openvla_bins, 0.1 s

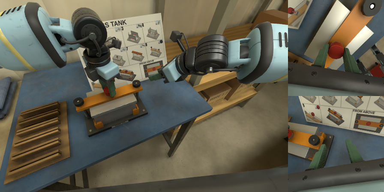R 48 -84 481, -56 8 82, 64 -59 49, 47. L -127 -23 451, 0 64 77, 74 51 -43, 35. Base. Head -5 50. Camera 465, 0 -64 -77

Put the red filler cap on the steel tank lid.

128 128 128 128 128 128 108 128 128 128 128 153 158 59 128 128 128 128 128
